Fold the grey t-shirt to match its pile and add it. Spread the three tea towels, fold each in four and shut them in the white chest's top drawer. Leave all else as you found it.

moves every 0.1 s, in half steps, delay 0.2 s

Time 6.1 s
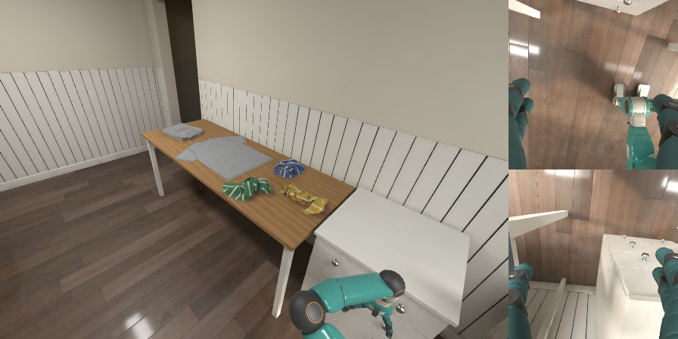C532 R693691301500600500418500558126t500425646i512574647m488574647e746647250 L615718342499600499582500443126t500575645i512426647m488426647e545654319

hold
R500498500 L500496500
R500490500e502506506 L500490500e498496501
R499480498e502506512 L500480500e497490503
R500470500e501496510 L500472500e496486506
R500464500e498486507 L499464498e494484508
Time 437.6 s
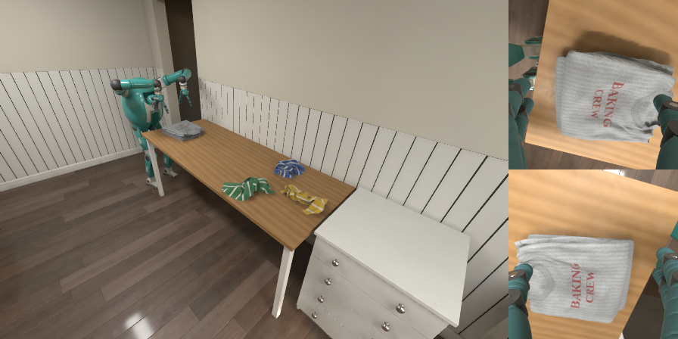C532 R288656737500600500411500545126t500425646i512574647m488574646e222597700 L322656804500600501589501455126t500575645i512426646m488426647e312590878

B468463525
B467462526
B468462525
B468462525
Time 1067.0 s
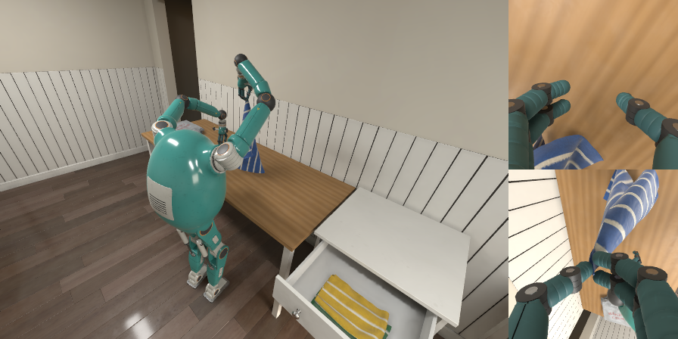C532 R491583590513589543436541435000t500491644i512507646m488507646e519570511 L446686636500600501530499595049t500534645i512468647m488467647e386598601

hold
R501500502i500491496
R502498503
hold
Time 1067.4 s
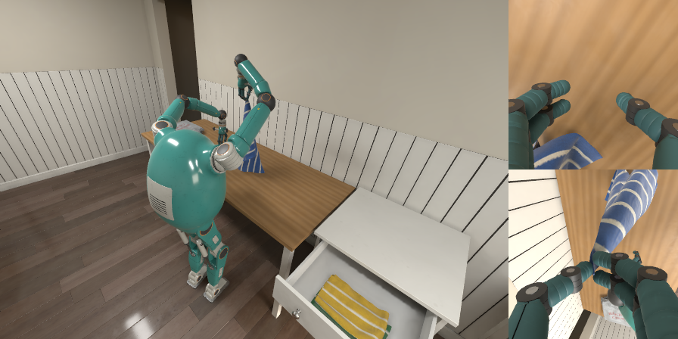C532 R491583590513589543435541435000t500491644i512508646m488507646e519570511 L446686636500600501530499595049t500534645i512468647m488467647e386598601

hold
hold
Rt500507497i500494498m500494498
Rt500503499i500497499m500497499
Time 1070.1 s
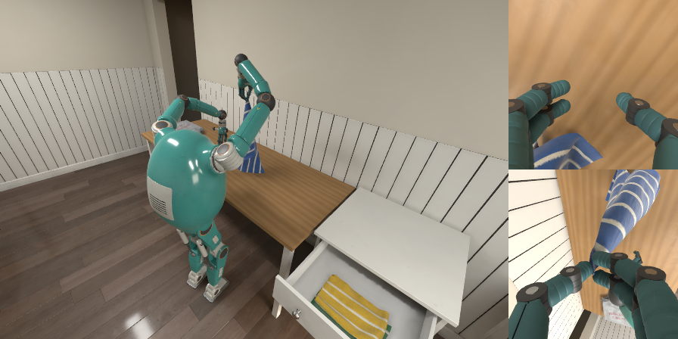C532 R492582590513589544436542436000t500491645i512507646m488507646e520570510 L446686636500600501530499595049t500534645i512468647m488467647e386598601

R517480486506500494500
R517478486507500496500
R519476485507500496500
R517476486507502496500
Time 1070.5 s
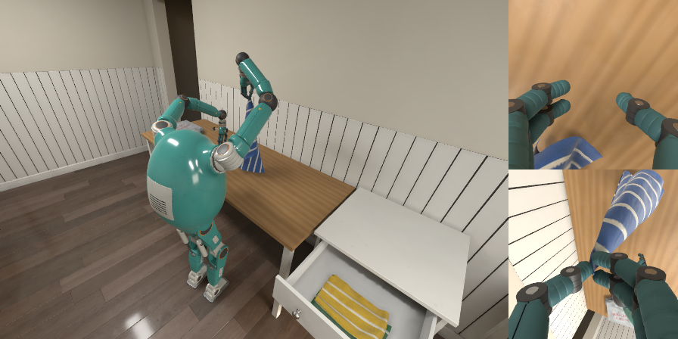C532 R495579588516587546436545437000t500491645i512507646m488507646e521569508 L446686636500600501530499595049t500534645i512468647m488467647e386598601

R516476488507502496500
R514476489507500496500
R512476490507500496500
R512474490507502496500e503488482
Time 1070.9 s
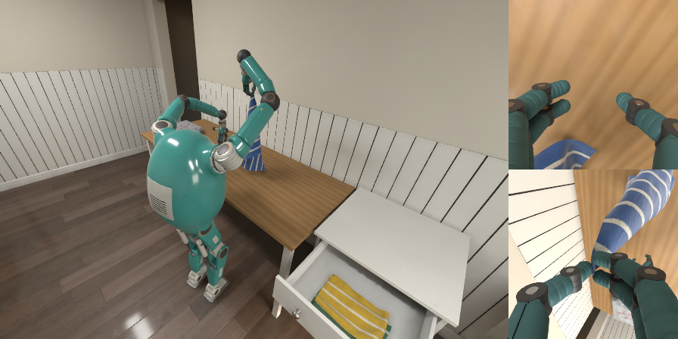C532 R500573585520584551438551441000t500491645i512507646m488507646e524567504 L446686636500600501530499595049t500534645i512468647m488467647e386598601

R511472491508502495500e501486483
R511470491507500493500e501488483 L500500500
R512472492507500493500
R510470494508502495500
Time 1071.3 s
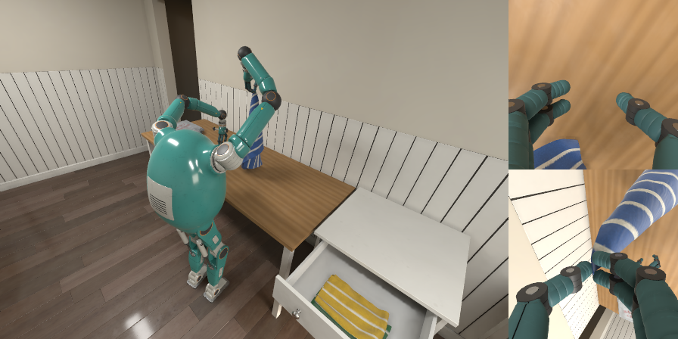C532 R502568583522580555439556444000t500491645i512507646m488507646e524565501 L446686636500600501530499595049t500534645i512468647m488467647e386598601

R507470493508502495500
R507470493508500495500
R506472494508500495500
R505474497507500493500t500506498i500495498m500495498
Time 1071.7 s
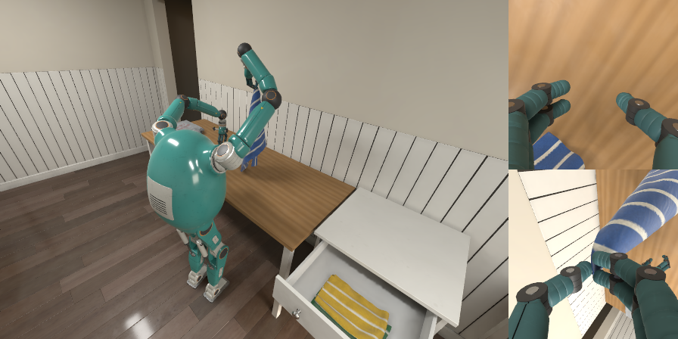C532 R504562582527576560441562448000t500491645i512507646m488507646e524563498 L446686636500600501530499595049t500534645i512468647m488467647e386598601

R503480498t500507497m500494497
R502486499503500498500t500509496i500493497m500493497
R500492500t500510495i500492496m500492496
Rt500511495i500491496m500491496
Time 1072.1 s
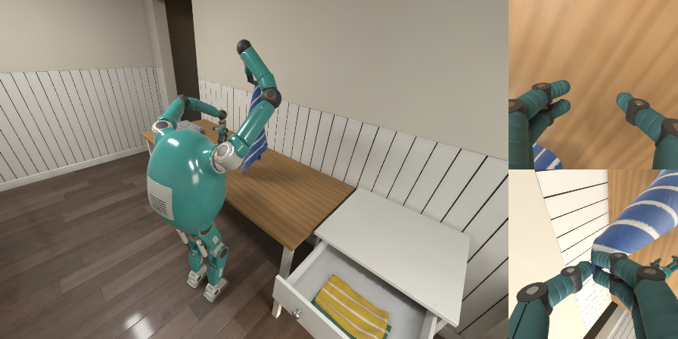C532 R506556581529572563444567451000t500491645i512507646m488506646e523561497 L446686636500600501530499595049t500534645i512468647m488467647e386598601

Rt500512495
hold
Rm500494498
Ri500492497
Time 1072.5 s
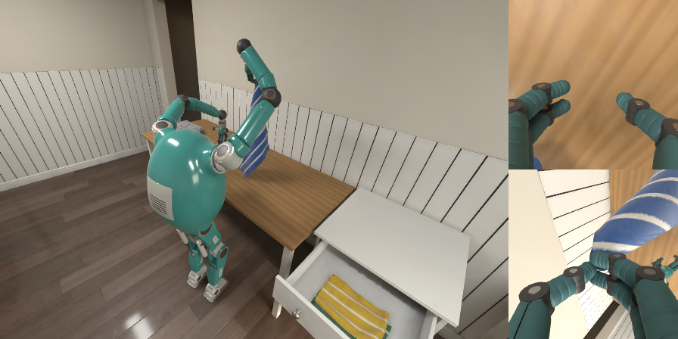C532 R506555581530571564444567451000t500495643i512505645m488503645e523561497 L446686636500600501530499595049t500534645i512468647m488467647e386598601

Rt500508496
hold
Rm500493497
Ri500492496
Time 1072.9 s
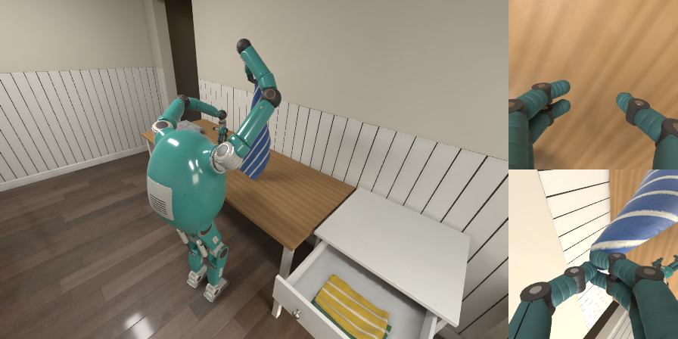C532 R505555581530571564444567451000t500496644i512505646m488502645e523561497 L446686636500600501530499595049t500534645i512468647m488467647e386598601

hold
hold
hold
hold
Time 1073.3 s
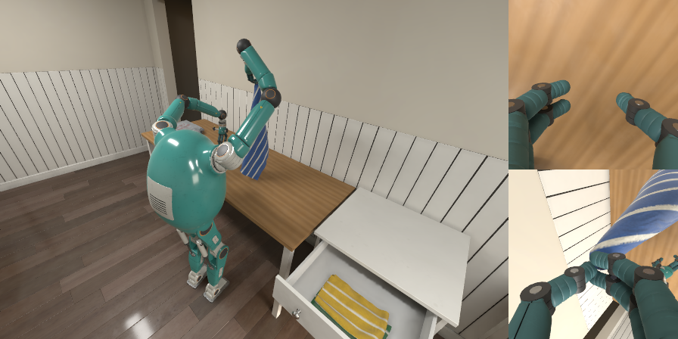C532 R505555581530571564444567451000t500496644i512505646m488502645e523561497 L446686636500600501530499595049t500534645i512468647m488467647e386598601

hold
hold
hold
hold
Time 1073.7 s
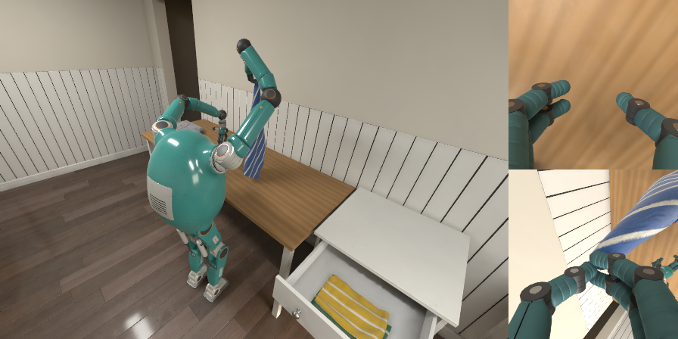C532 R506555581530571564444567451000t500496644i512505646m488502645e523561497 L446686636500600501530499595049t500534645i512468647m488467647e386598601

hold
hold
hold
hold
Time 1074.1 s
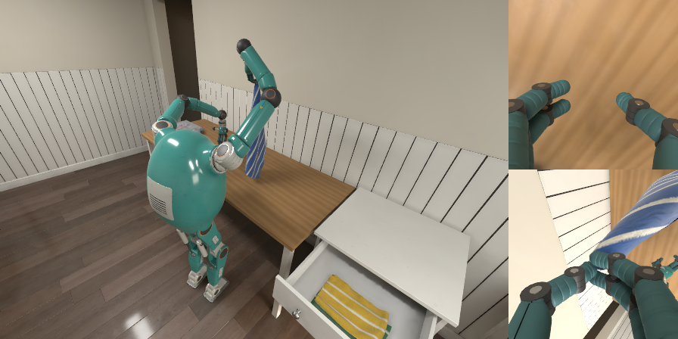C532 R506555581530571564444567451000t500496644i512505646m488502645e523561497 L446686636500600501530499595049t500534645i512468647m488467647e386598601

hold
hold
hold
hold
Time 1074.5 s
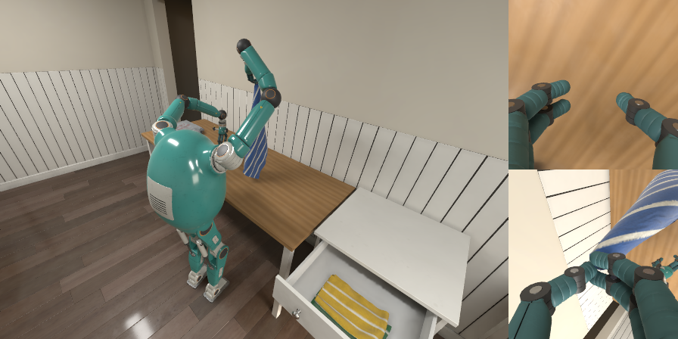C532 R506555581530571564444567451000t500496644i512505646m488502645e523561497 L446686636500600501530499595049t500534645i512468647m488467647e386598601

hold
hold
hold
hold
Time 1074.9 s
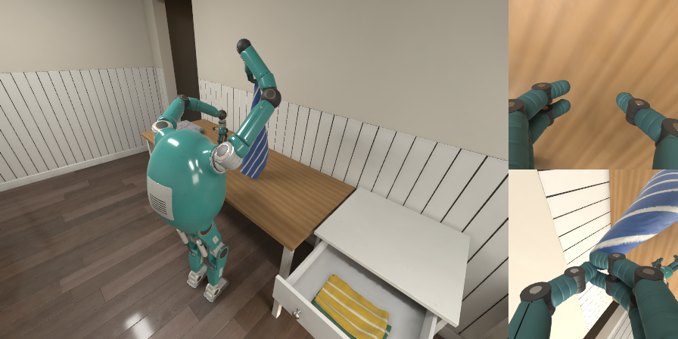C532 R505555581530571564444567451000t500496644i512505646m488502645e523561497 L446686636500600501530499595049t500534645i512468647m488467647e386598601

hold
hold
hold
hold
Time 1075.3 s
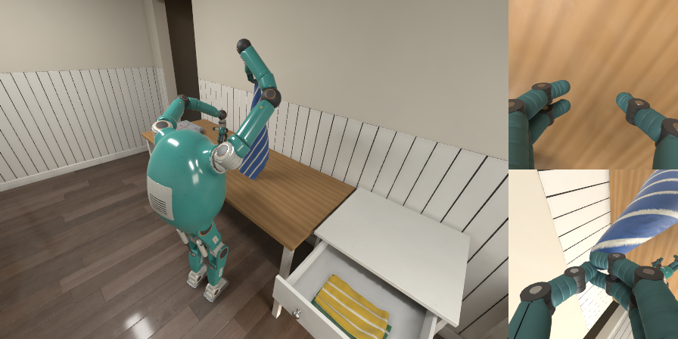C532 R506555581530571564444567451000t500496644i512505646m488502645e523561497 L446686636500600501530499595049t500534645i512468647m488467647e386598601

hold
hold
hold
hold
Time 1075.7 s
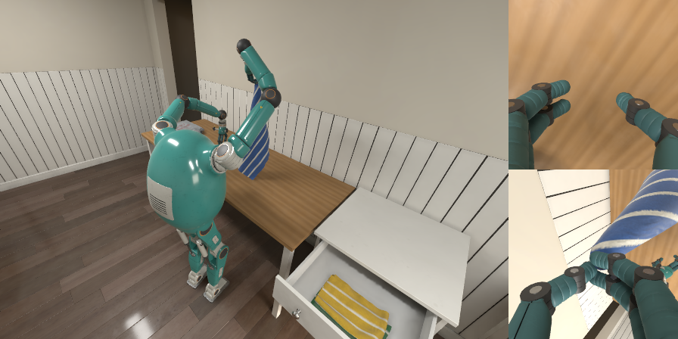C532 R506555581530571564444567451000t500496644i512505646m488502645e523561497 L446686636500600501530499595049t500534645i512468647m488467647e386598601

hold
hold
hold
hold
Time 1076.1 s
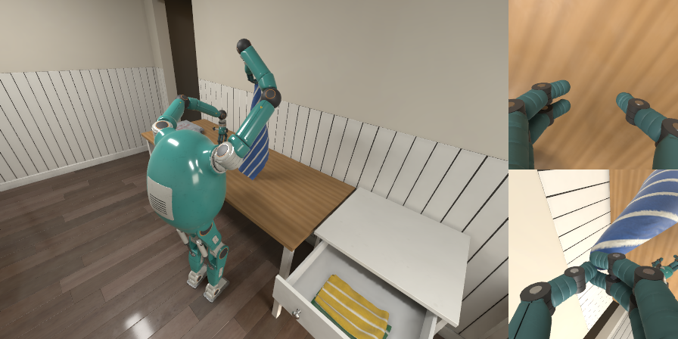C532 R506555581530571564444567451000t500496644i512505646m488502645e523561497 L446686636500600501530499595049t500534645i512468647m488467647e386598601

hold
hold
hold
hold
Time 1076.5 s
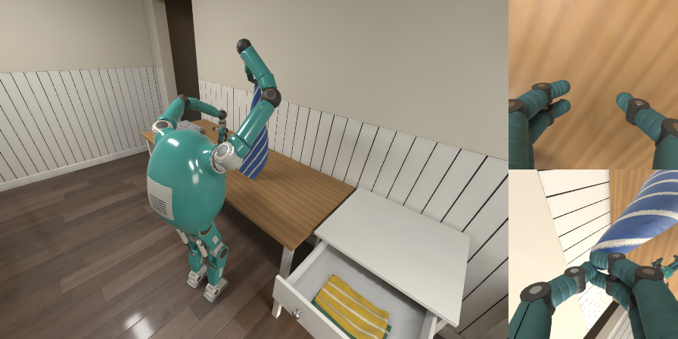C532 R506555581530571564444567451000t500496644i512505646m488502645e523561497 L446686636500600501530499595049t500534645i512468647m488467647e386598601

hold
hold
hold
hold
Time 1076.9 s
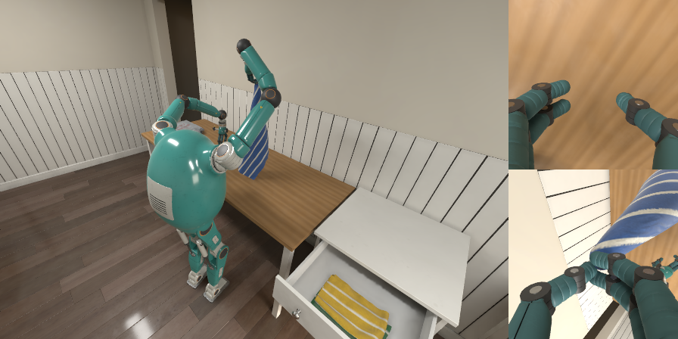C532 R505555581530571564444567451000t500496644i512505646m488502645e523561497 L446686636500600501530499595049t500534645i512468647m488467647e386598601

hold
hold
hold
hold
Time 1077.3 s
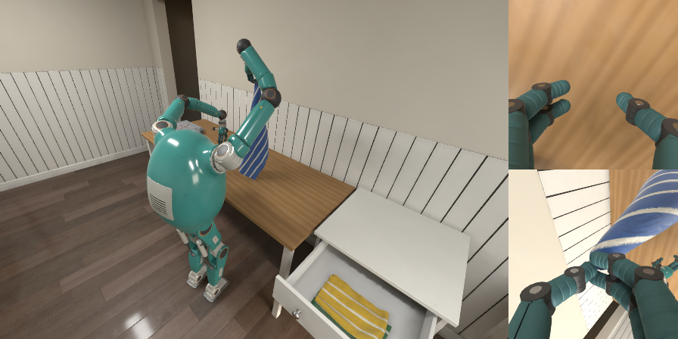C532 R506555581530571564444567451000t500496644i512505646m488502645e523561497 L446686636500600501530499595049t500534645i512468647m488467647e386598601

hold
hold
hold
hold
